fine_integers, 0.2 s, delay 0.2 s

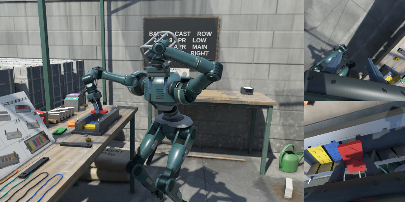R 415 -206 94, -18 27 -95, -85 -53 1, 48. L 401 267 277, 0 0 -100, 79 -62 0, 64. Base. Camera 1289 1005 475, -74 -64 -21, -66 75 2
41479,-20596,9380,-25813,14350,4370,4801,40139,26713,27744,28251,13698,-99,6378,0,0,0

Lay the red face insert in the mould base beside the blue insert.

41459,-20697,8503,-25813,14351,4370,3831,40160,26696,27731,28250,13698,-98,6378,2,9,2
